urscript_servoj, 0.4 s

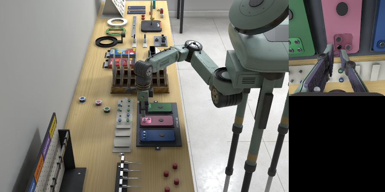R joints 75 97 -79 125 101 -95 -124, 603 -82 61, 1 -1 -100, 9 100 -1, 14. Torso joints 618. Base. Camera 591 1365 1120, 0 -83 -55, -100 0 -1
servoj([1.3159, 1.6885, -1.3720, 2.1858, 1.7710, -1.6663, -2.1652])
rq_move(225)
set_torso([0.618])
set_base([0.000, 0.000, 0.0000])

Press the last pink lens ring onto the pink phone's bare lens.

servoj([1.3123, 1.6843, -1.3710, 2.2021, 1.7768, -1.6629, -2.1447])
rq_move(236)
